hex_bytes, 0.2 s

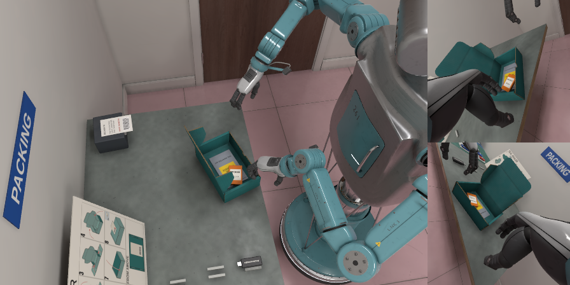R 94 1069 881, -5 100 3, -76 -1 -66, 57, tips 15 11 125, 21 83 125, 4 83 125. L 147 1096 580, -4 100 -5, 90 1 -44, 58, tips 15 -11 124, 21 -83 125, 4 -83 125. Base. Camera 1211, -2 84 55, 100 2 0

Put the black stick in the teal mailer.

80080080080080080068B8008008008008008008008008006C790C81481581A9D065E800800800800800800800800800800800800
